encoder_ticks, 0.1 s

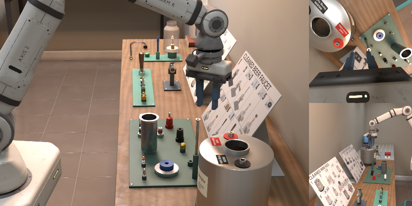R joints -20 25 90 0 64 -45, 584 185 1061, 1 0 -100, -91 42 -1, 32. Torso joints 489. Camera 546 -947 1556, -8 91 -40, 100 10 1
1825,2330,3075,2043,2779,1532,32,489

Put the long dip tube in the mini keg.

1798,2321,3120,2045,2746,1559,32,489
